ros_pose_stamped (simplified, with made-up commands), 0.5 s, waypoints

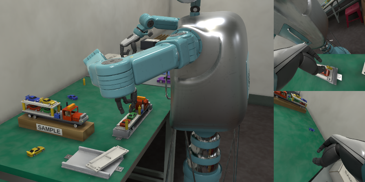R 470 -248 169, 0 0 -100, 86 50 0, 12, tips 15 27 124, 15 66 126, 6 43 74. L 270 244 115, 0 0 -100, 71 71 0, 7, tips 15 -31 124, 15 -63 126, 7 -42 73. Base. Camera -140 1202 589, 34 -87 -36, -93 -36 1
right_pose: {position: {x: 0.4703, y: -0.2478, z: 0.1691}, orientation: {x: -0.498, y: -0.867, z: 0.000, w: 0.002}}
right_gripper: {position: 0.0123}
right_thumb: {thumb_x: 0.0149, thumb_y: 0.0274, thumb_z: 0.1241}
right_index: {index_x: 0.0153, index_y: 0.0662, index_z: 0.1256}
right_middle: {middle_x: 0.0059, middle_y: 0.0431, middle_z: 0.0737}
left_pose: {position: {x: 0.2697, y: 0.2443, z: 0.1146}, orientation: {x: -0.382, y: -0.924, z: 0.002, w: 0.000}}
left_gripper: {position: 0.0070}
left_thumb: {thumb_x: 0.0148, thumb_y: -0.0307, thumb_z: 0.1244}
left_index: {index_x: 0.0151, index_y: -0.0631, index_z: 0.1256}
left_middle: {middle_x: 0.0067, middle_y: -0.0422, middle_z: 0.0729}
base: {forward: 0.0000, left: 0.0000, turn_left: 0.000}

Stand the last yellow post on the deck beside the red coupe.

right_pose: {position: {x: 0.4702, y: -0.2478, z: 0.1691}, orientation: {x: -0.498, y: -0.867, z: 0.000, w: 0.002}}
right_gripper: {position: 0.0118}
right_thumb: {thumb_x: 0.0149, thumb_y: 0.0275, thumb_z: 0.1241}
right_index: {index_x: 0.0146, index_y: 0.0663, index_z: 0.1256}
right_middle: {middle_x: 0.0057, middle_y: 0.0433, middle_z: 0.0738}
left_pose: {position: {x: 0.2697, y: 0.2444, z: 0.1144}, orientation: {x: -0.382, y: -0.924, z: 0.002, w: 0.000}}
left_gripper: {position: 0.0077}
left_thumb: {thumb_x: 0.0149, thumb_y: -0.0307, thumb_z: 0.1245}
left_index: {index_x: 0.0149, index_y: -0.0628, index_z: 0.1255}
left_middle: {middle_x: 0.0066, middle_y: -0.0427, middle_z: 0.0736}
base: {forward: -0.0201, left: -0.0159, turn_left: 0.126}
